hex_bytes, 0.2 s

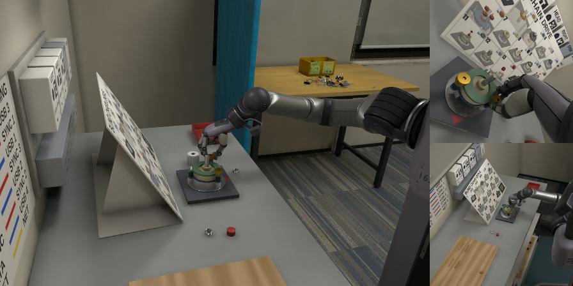R 7 472 895, -12 99 0, -99 -12 -2, 10, tips 13 28 104, 21 50 105, 5 52 105, -8 34 51. Base. Camera 546, 2 43 90, 100 -4 0

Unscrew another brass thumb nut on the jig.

7F98007F58038A73A3FFF8008008008008008008008008008008007F1800800800
